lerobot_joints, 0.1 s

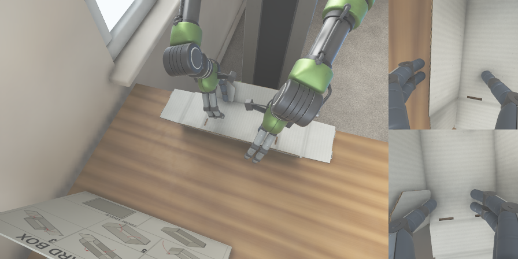R joints -12 3 67 22 -103 2, 391 -72 29, 8 33 -94, 100 0 9, 54, tips 0 -36 146, 12 36 146, -12 35 147. L joints -13 14 55 18 -94 2, 486 61 32, 22 -28 -93, -97 2 -23, 92, tips 0 56 145, 12 -54 147, -12 -54 147. Torso joints 826. Base. Camera 871 96 704, -47 -27 -84, -36 93 -10
{"right_j1.pos": -11.6, "right_j2.pos": 3.4, "right_j3.pos": 66.8, "right_j4.pos": 22.0, "right_j5.pos": -102.7, "right_j6.pos": 2.3, "right_grip.pos": 43, "right_thumb_x.pos": 0.0, "right_thumb_y.pos": -35.9, "right_thumb_z.pos": 146.0, "right_index_x.pos": 11.5, "right_index_y.pos": 35.8, "right_index_z.pos": 146.5, "right_middle_x.pos": -11.5, "right_middle_y.pos": 35.3, "right_middle_z.pos": 146.7, "left_j1.pos": -12.9, "left_j2.pos": 14.4, "left_j3.pos": 54.8, "left_j4.pos": 17.6, "left_j5.pos": -93.9, "left_j6.pos": 1.6, "left_grip.pos": 73, "left_thumb_x.pos": 0.0, "left_thumb_y.pos": 55.5, "left_thumb_z.pos": 145.1, "left_index_x.pos": 11.5, "left_index_y.pos": -53.8, "left_index_z.pos": 146.9, "left_middle_x.pos": -11.5, "left_middle_y.pos": -53.9, "left_middle_z.pos": 146.8, "t1.pos": 826.2, "forward.pos": 0.0, "left.pos": 0.0, "turn_left.pos": 0.0}

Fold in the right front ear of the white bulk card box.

{"right_j1.pos": -10.5, "right_j2.pos": 3.4, "right_j3.pos": 66.6, "right_j4.pos": 21.7, "right_j5.pos": -102.9, "right_j6.pos": 1.2, "right_grip.pos": 44, "right_thumb_x.pos": 0.0, "right_thumb_y.pos": -36.9, "right_thumb_z.pos": 145.0, "right_index_x.pos": 11.5, "right_index_y.pos": 36.1, "right_index_z.pos": 146.5, "right_middle_x.pos": -11.5, "right_middle_y.pos": 35.7, "right_middle_z.pos": 146.8, "left_j1.pos": -13.2, "left_j2.pos": 13.3, "left_j3.pos": 54.8, "left_j4.pos": 17.2, "left_j5.pos": -91.2, "left_j6.pos": 1.3, "left_grip.pos": 78, "left_thumb_x.pos": 0.0, "left_thumb_y.pos": 61.6, "left_thumb_z.pos": 144.9, "left_index_x.pos": 11.5, "left_index_y.pos": -53.4, "left_index_z.pos": 146.8, "left_middle_x.pos": -11.5, "left_middle_y.pos": -53.5, "left_middle_z.pos": 146.8, "t1.pos": 825.4, "forward.pos": 0.0, "left.pos": 0.0, "turn_left.pos": 0.0}
